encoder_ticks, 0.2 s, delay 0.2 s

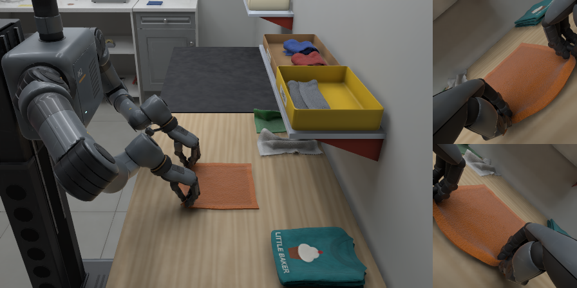R joints 57 70 -107 139 1 -66 105, 396 -118 27, 1 -1 -100, 99 12 1, 0, tips 16 44 121, 24 58 125, 6 57 125, -13 53 121. L joints 2 39 -55 133 -8 -79 57, 394 71 29, -1 -1 -100, -99 15 0, 0, tips 17 -44 122, 24 -57 125, 6 -56 125, -13 -51 121. Torso joints 680. Base. Camera 477 -1061 782, 1 86 -51, 100 -1 0
2697,2848,829,3624,2056,1295,3248,0,16,44,121,24,58,125,6,57,125,-13,53,121,2068,2486,1423,3558,1962,1152,2700,0,17,-44,122,24,-57,125,6,-56,125,-13,-51,121,680,0,0,2048

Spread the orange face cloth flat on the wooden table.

2693,2848,826,3633,2048,1286,3251,16,17,31,124,25,62,125,6,62,125,-14,61,121,2066,2498,1413,3568,1956,1152,2711,15,17,-31,124,25,-61,124,6,-61,124,-14,-61,121,680,0,0,2048
